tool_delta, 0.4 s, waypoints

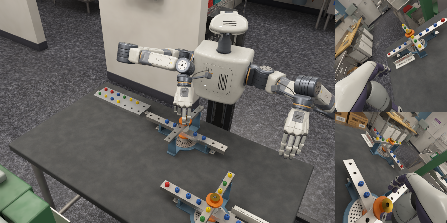R 92 828 1026, -1 100 -8, -6 -8 -99, 58, tips 15 9 125, 24 81 126, 7 82 126, -10 43 59, -22 41 53. L 441 759 797, 0 100 0, 41 0 91, 96, tips 15 12 123, 21 -106 124, 4 -106 125, -13 -107 122, -28 -104 102. Base. Camera 971, 1 61 79, 100 -2 0

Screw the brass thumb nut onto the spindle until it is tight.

R522539503496502481529t500488500i500515500m500515500r500498506l501498505 L500500500 B500500500
